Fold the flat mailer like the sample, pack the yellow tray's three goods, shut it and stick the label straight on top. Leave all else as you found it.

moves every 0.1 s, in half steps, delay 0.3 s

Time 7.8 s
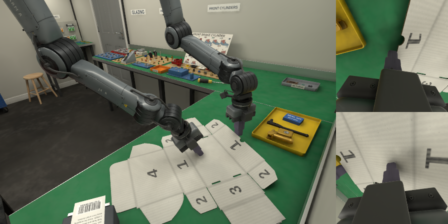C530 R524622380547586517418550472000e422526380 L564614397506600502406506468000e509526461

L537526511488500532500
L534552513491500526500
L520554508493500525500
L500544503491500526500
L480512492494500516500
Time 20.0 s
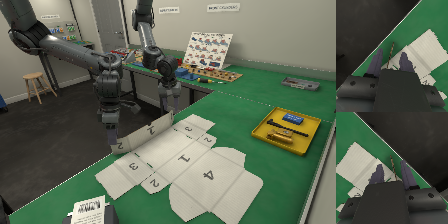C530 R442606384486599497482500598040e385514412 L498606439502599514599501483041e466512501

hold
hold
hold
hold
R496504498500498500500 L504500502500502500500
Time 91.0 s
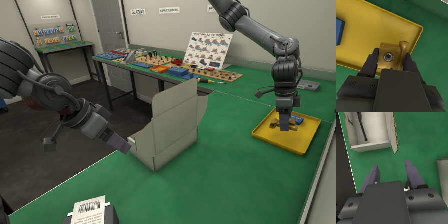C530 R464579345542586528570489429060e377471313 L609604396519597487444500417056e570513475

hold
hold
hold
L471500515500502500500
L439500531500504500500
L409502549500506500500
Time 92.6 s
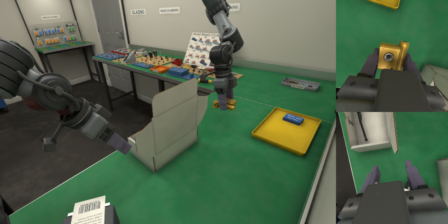C530 R464579344542586528570489429060e377471313 L555596423517597485436500423056e560508509

L393498431498506501500
L396496417500506500500
L393496416500506500500
L395496420500504500500
L397496418
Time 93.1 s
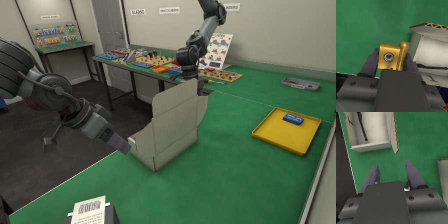C530 R464579345542586528570489429060e377471313 L523596419516597484431500427056e556515503

L397498418
L399506422
L422542437
L447578456
L475592478498502501500
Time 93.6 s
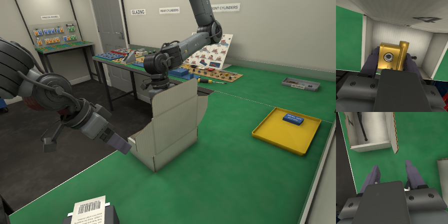C530 R464579345542586528570489429060e377471313 L493595396516597484429500430056e544530473

L494590495e483502475
L504572502e490500485
L504550502501500502512e489500491
L501526502e493502497
L499518506500500500500
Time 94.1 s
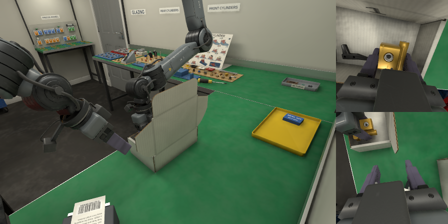C530 R464579345542586528570489429060e377471313 L480614385516597484429500430056e531533457

hold
L500496500
L503468498
L500438500
L501406502
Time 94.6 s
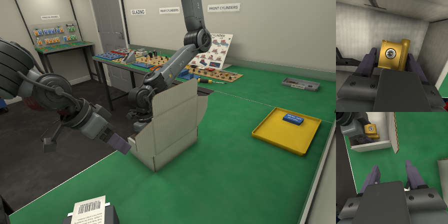C530 R464579345542586528570489429060e377471313 L480621386516597484429500430068e530533456

L507390507
L538408530
L569440554
L592474572
L599498579500500500505
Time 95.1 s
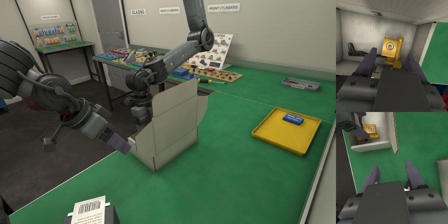C530 R464579344542586528570489429060e377471313 L481602386516597483428499430068e534533460

L602506583
L603506582502502499500
L602506580
L599506579500502500500e533436599
L601506578
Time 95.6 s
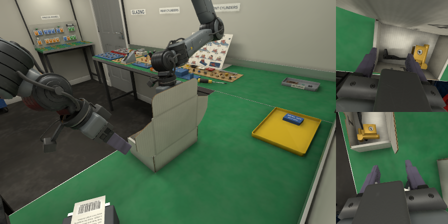C530 R464579345542586528570489429060e377471313 L505594405515597483428499430068e551525485

L605504573500502500500
L611504557e531434551
L620504536500502500500e540442526
L628502516e537454508
L625500508500502500500
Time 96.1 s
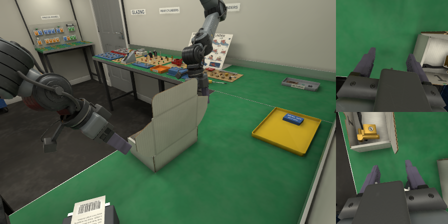C530 R464579345542586528570489429060e377471313 L531596425515597483427500432073e559507512

L626500502
L630500502502502499500
L629500500
L628500501500502500500
L628500501500502500500
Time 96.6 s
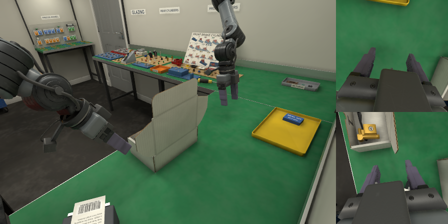C530 R464579344542586528570489429060e377471313 L564596432515597483426499433073e568495515

L629500500
L626500500500502500500
L620500501
L609500502
L592500502500502497500
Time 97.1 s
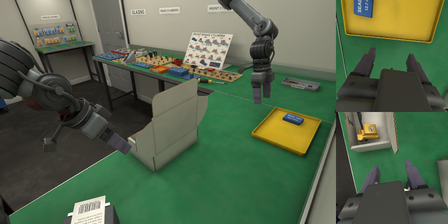C530 R464579345542586528570489429060e377471313 L604596432514597483425500434073e574493508

L569498501
L547500501
L524500500500500500500
hold
hold
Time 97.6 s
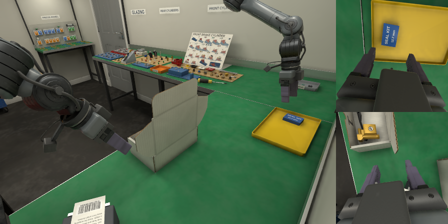C530 R464579344542586528570489429060e377471313 L630596433514597482423500436073e579495497

hold
L506520491500500500497
L513544481502498499500
L513564474
L516572477
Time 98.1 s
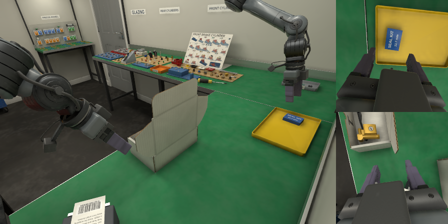C530 R464579345542586528570489429060e377471313 L634596433514597482423500436073e580496495

L511570485500498500497
L507562493
L502550499
L500536500
L501518502
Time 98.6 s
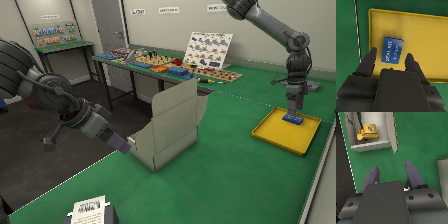C530 R464579344542586528570489429060e377471313 L638613427514597483424500435067e579504478

hold
hold
L500502500500500500497
hold
hold
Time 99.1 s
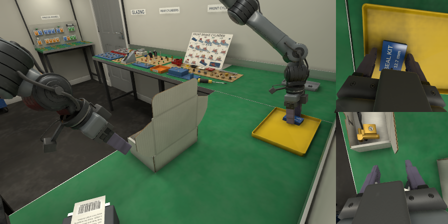C530 R464579345542586528570489429060e377471313 L638621427515597483424500435067e577507468

hold
L500498500500500500497
hold
L500500500500500500497
hold
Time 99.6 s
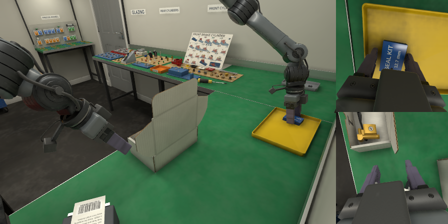C530 R464579345542586528570489429060e377471313 L638621427515597483424500435064e577507468

L500500500500500500497
L500500500
L500500500500500500497
hold
L500500500500500500497
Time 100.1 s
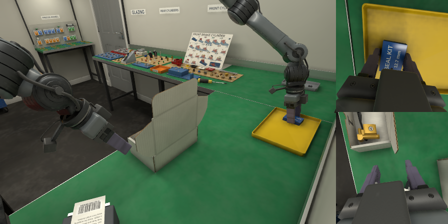C530 R464579344542586528570489429060e377471313 L638621427515597483424500435055e577507468

hold
L500500500500500500497
hold
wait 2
L500496500
L500472500
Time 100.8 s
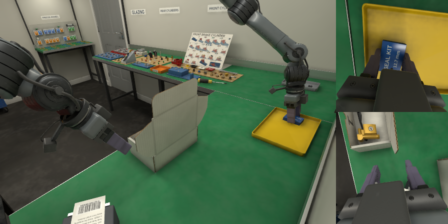C530 R464579345542586528570489429060e377471313 L638621427515597483424500435049e577507468

L498442501
L497418502e518466578
L492410499
L484420494
L479438495
L485468496
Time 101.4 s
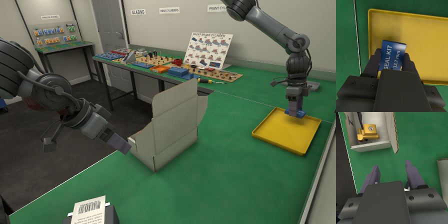C530 R464579345542586528570489429060e377471313 L638610427515597483424500435049e579502481

L496490498
hold
hold
L470500502
L433500503
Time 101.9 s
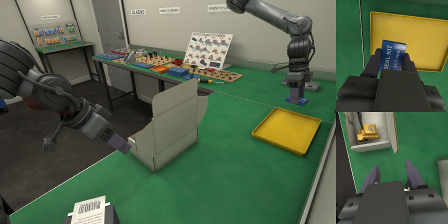C530 R464579344542586528570489429060e377471313 L634596426515597483424500435049e581497490

L403504507500498500500
L385502507
L373500506500498500500
L368500507
L369502508501498502500e484492536
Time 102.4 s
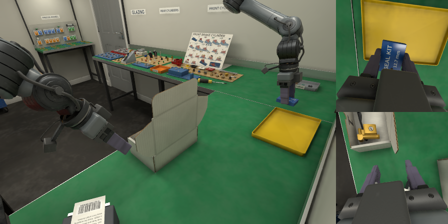C530 R464579345542586528570489429060e377471313 L622596427515597483425500434049e578497498

L371502507500496500500
L373500506
L370500506500498503500
L370500506500498503500
L371500504
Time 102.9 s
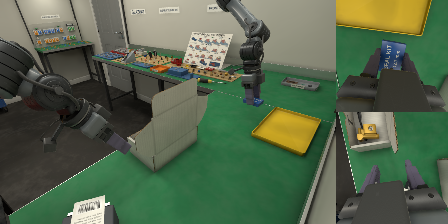C530 R464579345542586528570489429060e377471313 L586596429516597484426501432049e572495510

L371500500500498500500
L374500488
L382498463500498500500
L392498439500498500500
L401496421
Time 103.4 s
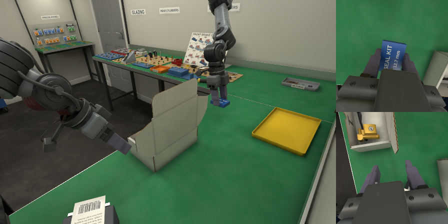C530 R464579345542586528570489429060e377471313 L553596430515598484428500431049e563501514

L405496413
L407498409
L412508413
L434544434
L456580458
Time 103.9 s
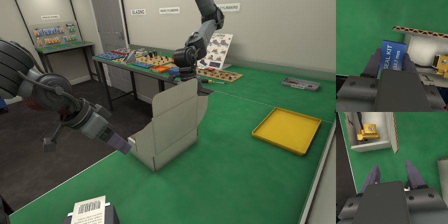C530 R464579345542586528570489429060e377471313 L522595416516598485429500430049e552519499

L480594482e501508438
L494588495e502504457
L503568500e496504476
L501548502498500501512
L501524502
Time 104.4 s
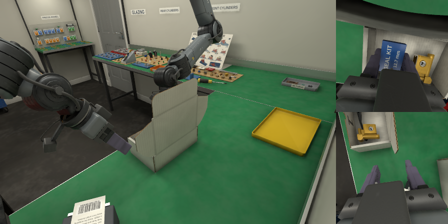C530 R464579344542586528570489429060e377471313 L504610398516597485429501430049e547528475

hold
L501506504
L498496501
L500470500
L502440499
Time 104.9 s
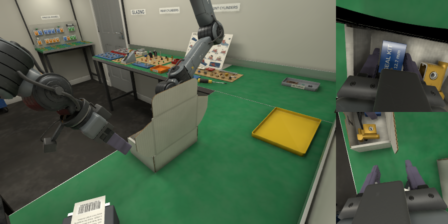C530 R464579344542586528570489429060e377471313 L504621397516597484429500430061e546529471

L500416500499506498500
L500404500496514498500
L505410504491530497500
L512422511486544498500
L523440526483550497500
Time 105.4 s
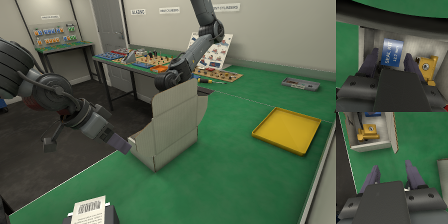C530 R464579345542586528570489429060e377471313 L504609398516597483427500431061e548528475

L529456541483552497500
L535468551483552497500e611398491
L538474559483550497500e585402516
L540476560483550497500e549418566
L538476559483552497500e517430612
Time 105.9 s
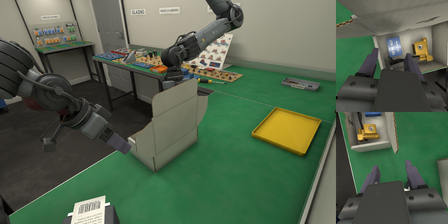C530 R464579345542586528570489429060e377471313 L507591402509594467408495460061e571512477

L537478560483552497500e502428625
L539478556482552495500e501418607
L549480539481552497500
L558488520482552498500
L560498492483552497500
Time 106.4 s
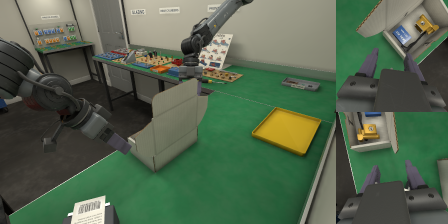C530 R464579345542586528570489429060e377471313 L517583417492587452401496509061e583489497

L557504470483550497500
L546504465486542498500
L533504474492530499500
L519502485494516499500
L505500494497506500500
